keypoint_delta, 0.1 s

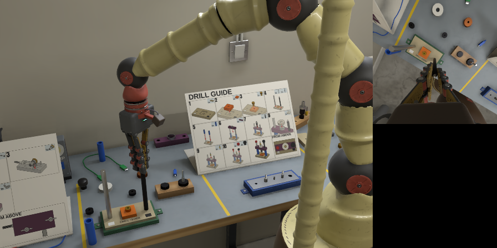R -145 578 912, 0 100 0, 59 0 81, 12. Base. Camera 765, -1 44 90, 100 3 0

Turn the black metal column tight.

R500501500495500514506500486 B500500500
